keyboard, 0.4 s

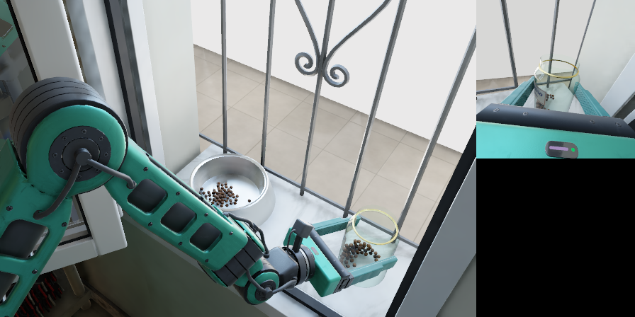R 267 743 540, 86 24 45, 46 0 -89, 99. Camera 840, 1 69 72, 100 -1 0

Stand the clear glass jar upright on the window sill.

> d1 f5 w1 x10
